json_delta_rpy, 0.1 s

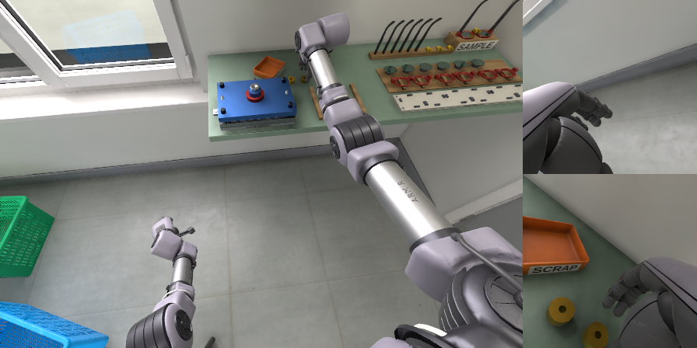R 672 -610 859, 0 0 -100, 85 -53 0, 50, tips 15 14 125, 23 79 125, 5 79 125, -11 40 66, -27 38 60. L 617 80 479, 0 0 -100, -100 0 0, 96, tips 15 12 123, 26 -105 124, 5 -106 125, -16 -106 122, -40 -102 103. Base. Camera 212 -41 1384, 39 -31 -87, -62 -78 0

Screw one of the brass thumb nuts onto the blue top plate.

{"right": {"position": {"x": 0.1, "y": 0.2, "z": -6.0}, "rotation": {"roll": 0.0, "pitch": 0.0, "yaw": 0.5}, "grip": 0.41}}
